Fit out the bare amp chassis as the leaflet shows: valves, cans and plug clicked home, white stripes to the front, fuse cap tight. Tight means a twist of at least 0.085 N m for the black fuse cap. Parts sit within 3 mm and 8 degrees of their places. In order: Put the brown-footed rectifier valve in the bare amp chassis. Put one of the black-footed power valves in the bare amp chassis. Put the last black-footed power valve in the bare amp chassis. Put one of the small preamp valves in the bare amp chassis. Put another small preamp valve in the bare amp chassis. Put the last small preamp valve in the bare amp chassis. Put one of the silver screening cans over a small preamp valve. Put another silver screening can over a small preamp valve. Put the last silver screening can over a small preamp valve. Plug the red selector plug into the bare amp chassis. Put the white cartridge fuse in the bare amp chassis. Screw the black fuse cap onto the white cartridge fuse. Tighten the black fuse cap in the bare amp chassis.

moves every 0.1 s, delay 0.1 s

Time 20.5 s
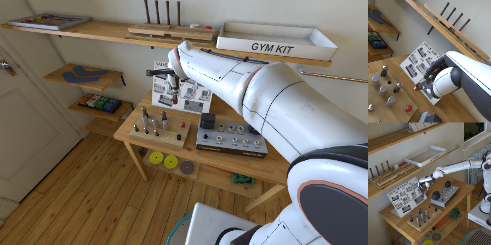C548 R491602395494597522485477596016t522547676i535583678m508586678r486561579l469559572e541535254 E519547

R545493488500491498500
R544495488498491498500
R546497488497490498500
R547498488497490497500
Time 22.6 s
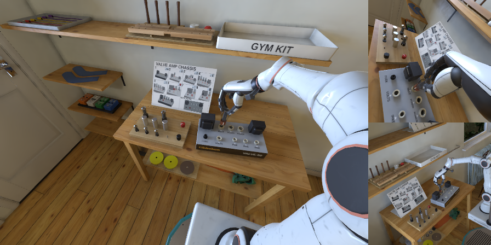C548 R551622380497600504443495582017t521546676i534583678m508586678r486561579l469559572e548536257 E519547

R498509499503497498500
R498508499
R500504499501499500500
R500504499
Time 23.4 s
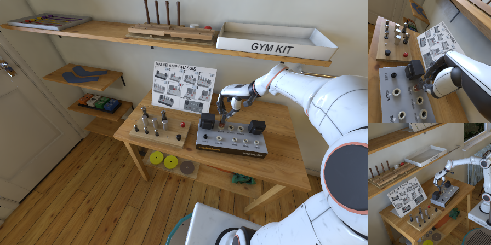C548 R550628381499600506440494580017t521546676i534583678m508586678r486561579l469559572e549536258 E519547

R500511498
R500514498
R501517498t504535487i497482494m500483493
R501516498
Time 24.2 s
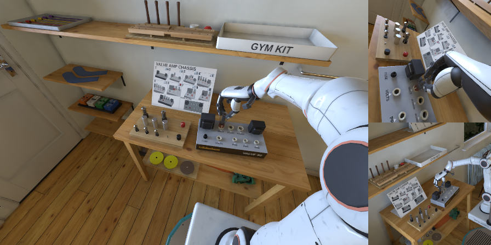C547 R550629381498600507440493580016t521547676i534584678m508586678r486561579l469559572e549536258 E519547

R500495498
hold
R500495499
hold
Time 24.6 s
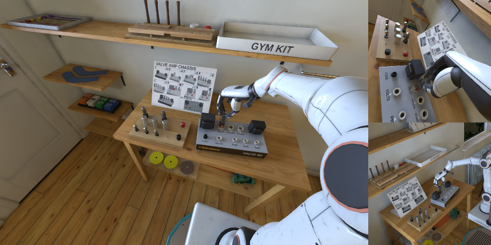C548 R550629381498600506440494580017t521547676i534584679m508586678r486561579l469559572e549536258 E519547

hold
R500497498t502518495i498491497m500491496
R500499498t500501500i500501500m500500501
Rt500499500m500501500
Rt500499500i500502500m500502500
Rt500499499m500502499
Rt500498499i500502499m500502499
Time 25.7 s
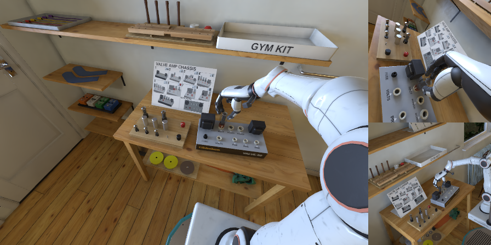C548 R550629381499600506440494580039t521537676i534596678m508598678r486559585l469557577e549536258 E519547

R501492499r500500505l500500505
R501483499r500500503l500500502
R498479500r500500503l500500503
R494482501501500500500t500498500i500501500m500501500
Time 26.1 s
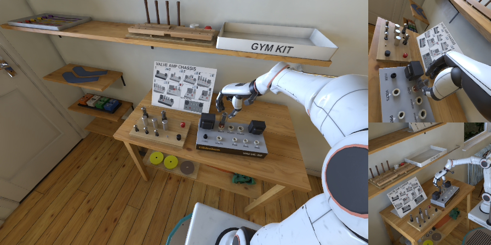C548 R549622381499600507440494580037t521537677i534596678m509596678r486558592l469556583e548536257 E519547

R487487503502501500500i500502500m500502500r500499502l501500502
R479490505502501501500
R470494506503501501500i500501500
R463496508505501502500
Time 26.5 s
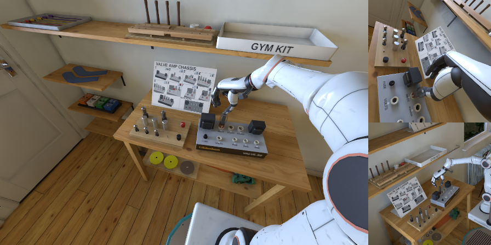C548 R541619383498600509441491581041t521535677i534598678m509598678r486557593l470556584e547535254 E519547

R456498509506502502500
R452500510506502503500
R450501510507502503500
R452502511507503503500
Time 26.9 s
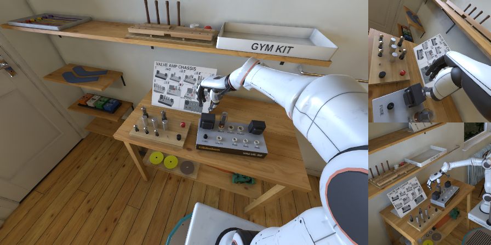C548 R520619388495598517444483581041t521535677i534598678m509598678r486557593l470556584e545535253 E519547

R451502510506503504500
R450503511505502503500
R451503511504503502500
R449504512503503503500
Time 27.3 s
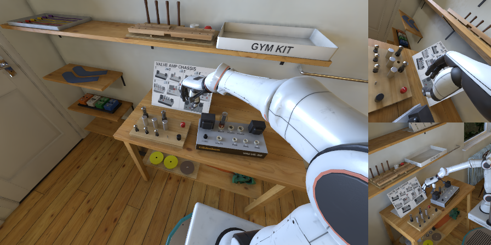C548 R495621395493597524449476583041t521535677i534598678m509598678r486557593l470556584e542536257 E519547

R450504512501503502500
R451504512499503501500
R450504513498503501500
R449505513497502501500
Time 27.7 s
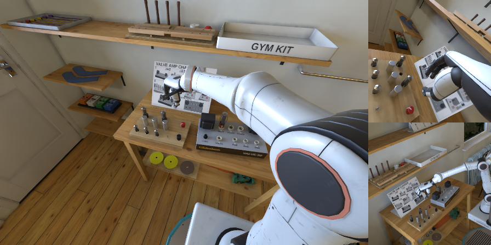C548 R476623400493597521453478586041t521535677i534598678m509598678r486557593l470556584e536538267 E519547

R450507513496502500500
R451507513495503499500
R451509513495503499500
R454510513495502499500
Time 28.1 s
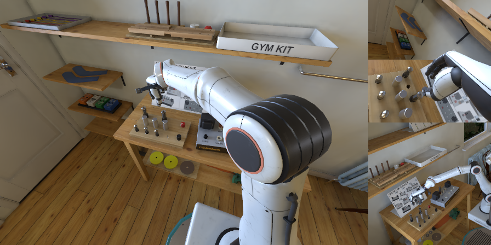C548 R454627405496599513456487589041t521535677i534598678m509598678r486557593l470556584e525545281 E519547

R459511512496502500500
R464513510497502500500
R472514507498501500500
R480515505499500500500
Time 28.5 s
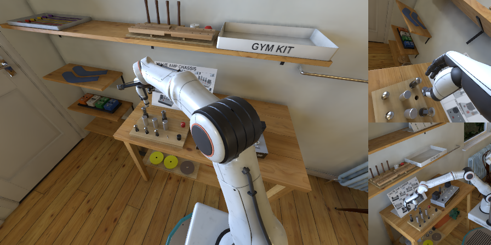C548 R438633409498600506458494591041t521535677i534598678m509598678r486557593l470556584e514555292 E519547

R489514503499500500500
R496514501
R500508499
hold
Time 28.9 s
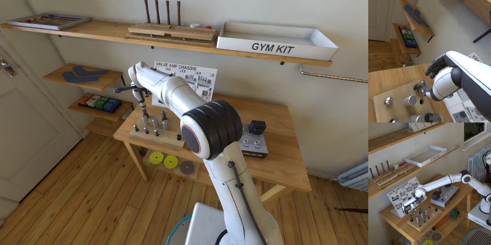C548 R435639410498600505458495591041t521535677i534598678m509598678r486557593l470556584e512559294 E519547

hold
R501501499
R501504500
R501509500
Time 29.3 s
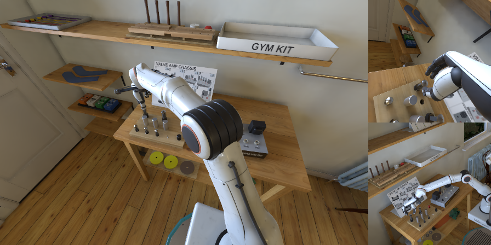C548 R435640410498600505458495591041t521535677i534598678m509598678r486557593l470556584e512559295 E519547

R501512499
R501513499
R501512499t500504500i500497500m500497500
R501510499t500506500i500495500m500495500
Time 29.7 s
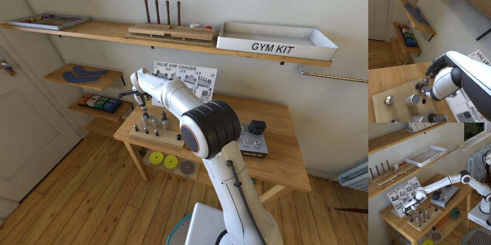C548 R435646410498600505458495591040t521536677i534597678m509597678r486557593l470556584e511560295 E519547

R501505499i500495500m500495500
R501501499t500505500i500495500m500495500
Rt500504500i500495500m500495500
Rt500504500i500495500m500495500
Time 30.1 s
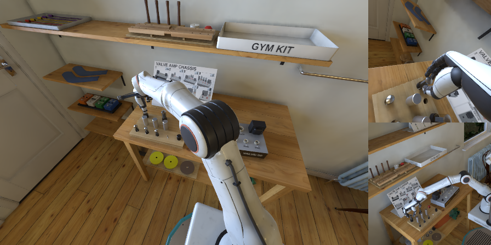C548 R435648411498600505458495591026t521543677i534591678m509591678r486557593l470556584e511560296 E519547

Rt500505500i500495500m500495500
Rt500501500i500499500m500499500
Rt501514496i499494498m500495497r500500498l500500499
Rt503527491i498488496m499489495r500500496l500500496
Rt504536486i497483494m499484493r500500496l501500496
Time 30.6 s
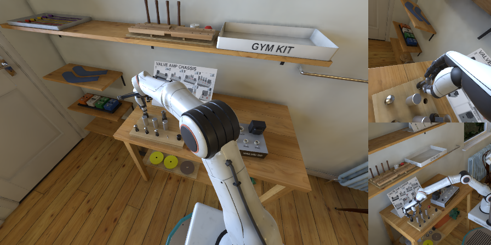C548 R435648410498600505458495591021t521546677i534588678m509588678r486557592l470556583e511560296 E519547

R500497499t503534487i497483494m499484493r500500496l501501496
R500488499t503534487i497481494m500483493r500500496l501501496
R501478498500501500500r500500496
R505469497501501501500r500501496l500501497
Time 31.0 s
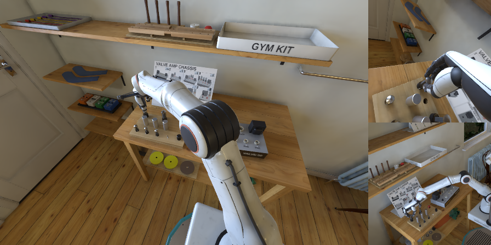C548 R435644410498600505459495591019t522547676i534588678m509588677r486557587l470557578e511559295 E519547

R510466496502501501500r499501496l500501497
R519466494503502500500
R527466492504503501500r499501497l500501497
R536467489505503501500
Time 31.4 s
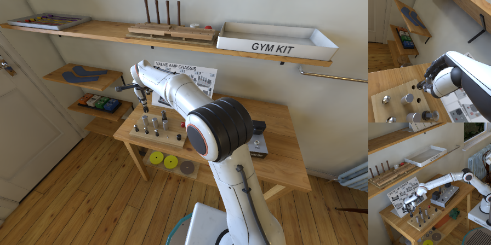C548 R441630409497600509461491592019t522547676i534587678m509588678r486557583l470558575e518551287 E519547

R544470487505503501500
R548474486505504502500r500502498l500501499
R549479486505504501500
R551482485505504501500
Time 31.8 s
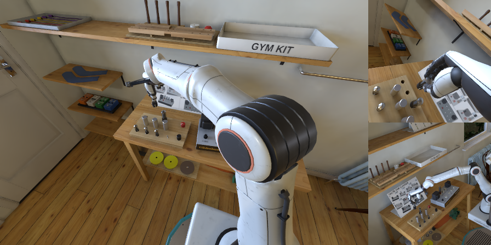C548 R460618405494598518467481592019t522547676i534587678m509588678r486559580l469559573e530541273 E519547

R552484485504504501500r500502499
R553486485504505501500
R553488486503505501500
R554489486502505501500
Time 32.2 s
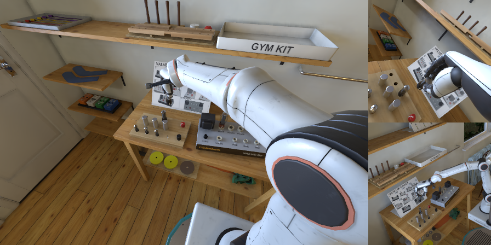C548 R482612399493596526474473592019t522547676i534587678m509588678r486561579l469560573e540536257 E519547

R553490486502505501500
R554490486501505501500
R554491486500505501500
R553492487498505500500
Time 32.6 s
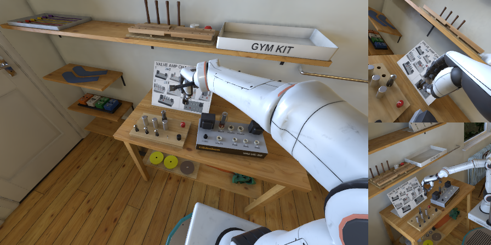C548 R505607394492595530481469593019t522547676i534587678m509588678r486561579l469560573e545535244 E519547

R555492487497506500500
R554491488496506500500
R553492488495505499500
R554492488494505499500
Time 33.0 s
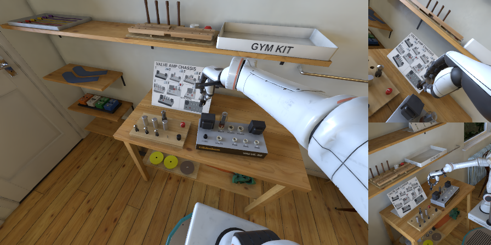C548 R529604388493596527489472595019t522547676i534587678m509588678r486561579l469560573e545535237 E519547

R553492488494505499500
R554494488493505498500
R553499488493504498500
R550506489493504498500
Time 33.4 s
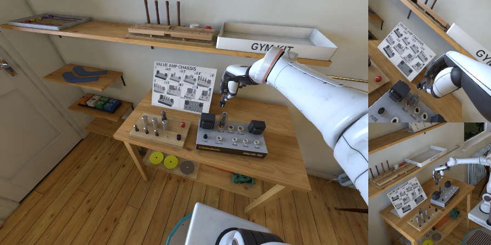C548 R552601382495598519496480598019t521547676i534587678m509588678r486561579l469560573e543535237 E519547

R545512490494504498500
R537518492494503498500
R531524493494503498500
R524530495495503498500
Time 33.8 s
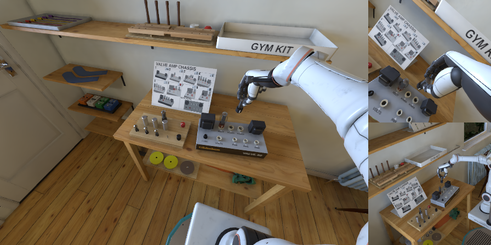C548 R571609378497599510501490599019t521547676i534587678m509588678r486561579l469560573e544535242 E519547

R518536496496502498500
R511535498497502498500
R506532499497502498500
R502524499
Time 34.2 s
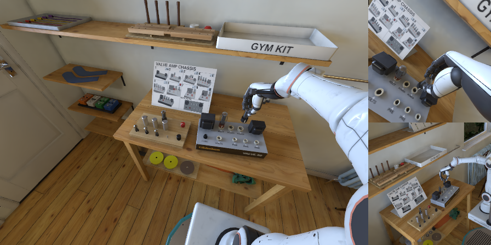C548 R577625377499600505504495600019t522547676i534587678m509588678r486561579l469560573e546535247 E519547

R501517499499501499500
R500508499
hold
hold
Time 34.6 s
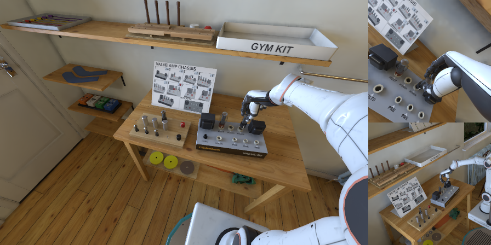C548 R577630377500600504505496600019t522547676i534587678m509588678r486561579l469560573e546535249 E519547

R500499499
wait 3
R500500500
hold
hold
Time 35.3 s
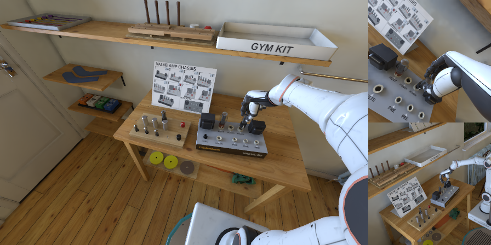C548 R577630377500600504505496600019t522547676i534587678m509588678r486561579l469560573e546535249 E519547

R500499499
hold
R500500499501500501500
R500502499501500502500
R500503499501501502500
R500504499
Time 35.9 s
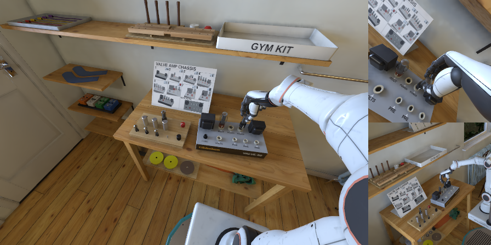C548 R577630377499600505505495600019t522547676i534587678m509588678r486561579l469560573e547535249 E519547

R500504499
R501505499
R501506499
R500507499
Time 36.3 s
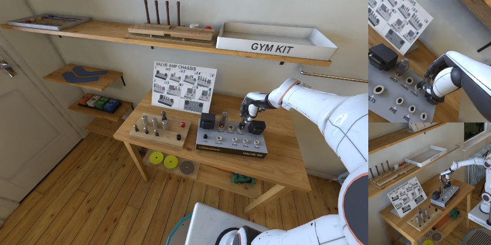C548 R577633377498600505506495600019t521547676i534587678m509588678r486561579l469560573e547535250 E519547

R500509499
R500511499
R500513498
R500516498
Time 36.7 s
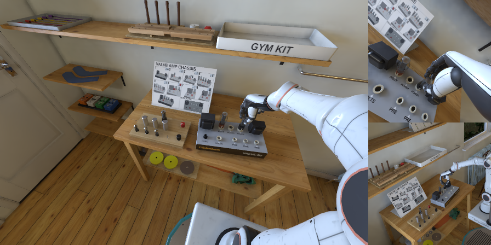C547 R577635377498600506506494600019t521547676i534587678m509588677r486561579l469560573e547535251 E519547

R500517498
hold
R499514499
R499508499
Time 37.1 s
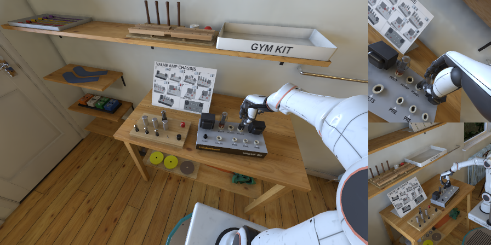C547 R577635377498600506506494600019t521547676i534587678m509588677r486561579l469560573e547535251 E519547

R500503499
R500498499
R500496499
R500496499
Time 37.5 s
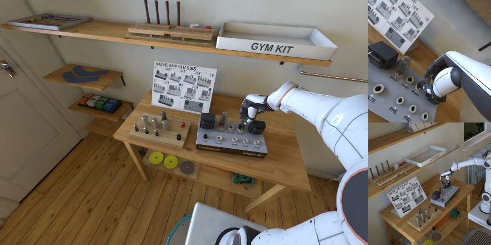C548 R577635377498600505506495600019t521547676i534587678m509588678r486561579l469560573e547535250 E519547

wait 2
R500498499t502518494i498491497m499491496
R500499499t500501500i500499500m500499500
Rt500499500i500501500m500501500
Rt500499500i500502500m500502500
Rt500499500i500502500m500502500
Rt500498500i500503500m500503500
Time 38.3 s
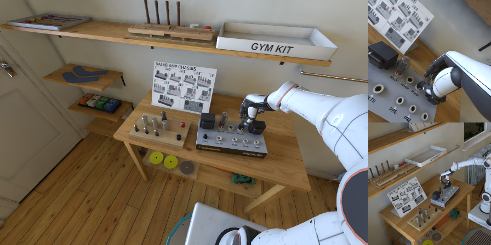C548 R577635377498600505506495600025t521544677i535590679m509590678r486561579l469560573e547535250 E519547

Rt500491500i499508500m500509500r500498505l501497503
Rt500492500l500498504
R500500499i499504500m500504500r500497510l501497508
Rt500499500m500499500r500499506l500499505
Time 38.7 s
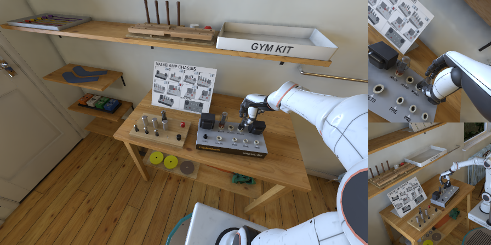C548 R577635377498600505506495600040t521536677i534597679m509598678r486559585l469557577e547535250 E519547

R500498499r500500505
R500489499r500500503l501500502
R500480499r500500503l501500502
R499475499501499500500r500500503l501500502
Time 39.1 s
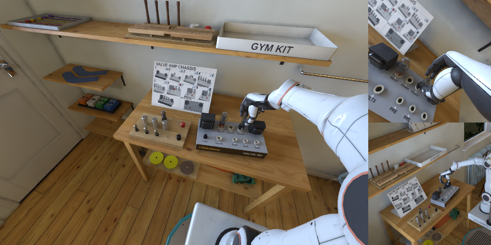C548 R577629377498600506505495600039t521536677i533597679m509597678r486558592l470556582e546535249 E519547

R496476500501498500500t500499500i500501500m500501500r500499502l500500502
R490480502502498500500r500499502l500500502
R482485503503497500500
R473488505504495501500l501499501
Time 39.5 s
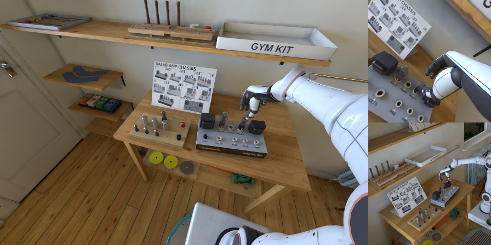C548 R572622378498600509502491600041t521535677i533598679m509597678r486557594l469556584e545535245 E519547

R465489507505494501500
R458492508507492501500
R453495508508490500500
R450497509509489500500
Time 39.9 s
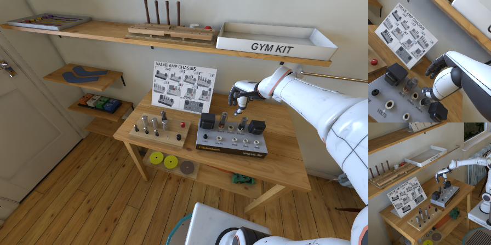C548 R554618382497598518490482598041t521535677i533598679m509597678r486557594l470555584e544535241 E519547

R451499509509488500500
R449500509508487500500
R450501510507488500500
R450502511505487499500
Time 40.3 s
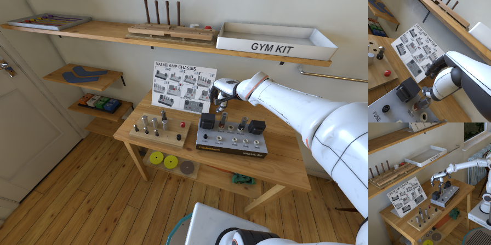C548 R529618387494596528470471591041t521535677i533598679m509597678r486557594l470555584e545535242 E519547

R451502511503487498500
R451502511501487498500
R450503511499487498500
R449504512497487498500
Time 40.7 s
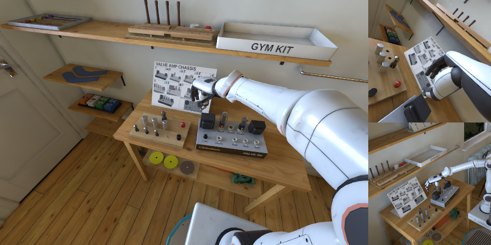C548 R507620392494596527451474583041t521535677i533598679m509598678r486557594l470555584e544535251 E519547

R449504513496487498500
R450506513494487498500
R452508512493488498500
R453510512493489499500
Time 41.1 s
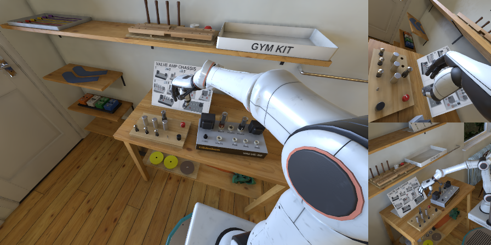C548 R485623397495599515435485574041t521535677i533598679m509598678r486557594l470555584e539538267 E519547

R455513512493491499500
R462516511494492499500
R469518508496494500500
R479519505497495501500
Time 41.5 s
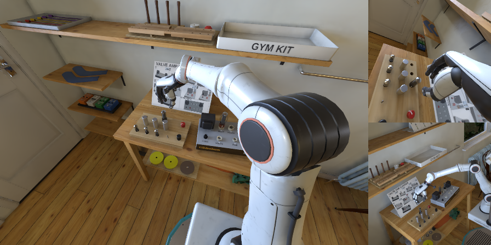C548 R470630401497600507427493568041t521535677i533598679m509598678r486557594l470555584e532544282 E519547

R487519503498497501500
R494518502499498501500
R498514500499499501500
R501507499
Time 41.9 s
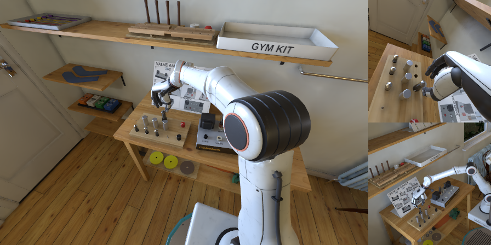C548 R466638402497600503425496566041t521535677i533598679m509598678r486557594l470555584e530548288 E519547

R501501499
hold
hold
R501501499
R501504499
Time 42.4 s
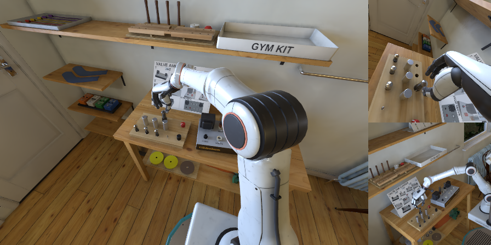C548 R466639402496600503425495566041t521535677i533598679m509598678r486557594l470555584e530548288 E519547

R501509499
R501512499
R501514499
R501513499t500503500i500495500m500497500
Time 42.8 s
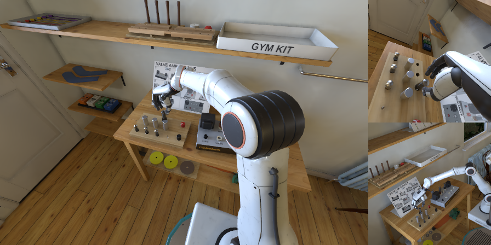C548 R466643402496600503425495566041t521535677i533598679m509598678r486557594l470555584e530549289 E519547

R501510499t500506500i500493500m500495500
R501505499i500493499m500495500
Rt500505500i500493499m500495500
Rt500505500i500494500m500495500
